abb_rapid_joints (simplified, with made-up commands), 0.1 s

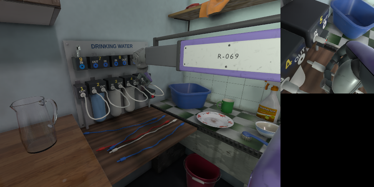R joints 6 89 179 -22 -67 98, 807 -123 241, 41 25 -88, 4 -97 -25, 0, tips 17 40 104, 20 54 103, 7 33 70, -8 28 64, -17 31 57. Torso joints 708. Base. Camera 128 370 462, 77 -56 -31, -60 -80 -3
MoveAbsJ [5.6,89.3,179.4,-22.3,-66.8,98.0], v10, fine, tool0;
g_MoveTo 0.0;
Set_thumb [17.4,39.9,103.6];
Set_index [19.5,53.7,103.3];
Set_middle [7.0,32.8,70.2];
Set_ring [-7.6,28.4,64.4];
Set_little [-16.7,31.2,56.6];
Set_torso [708.1];
Set_base [0.0,0.0,0.0];

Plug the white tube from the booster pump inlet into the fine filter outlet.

MoveAbsJ [5.7,89.4,181.5,-22.0,-66.9,97.2], v100, fine, tool0;
Set_thumb [21.1,61.9,85.3];
Set_index [25.3,33.2,82.9];
Set_middle [7.0,33.0,70.2];
Set_ring [-7.7,28.4,62.9];
Set_little [-16.2,31.4,57.4];
Set_base [0.2,0.0,0.0];
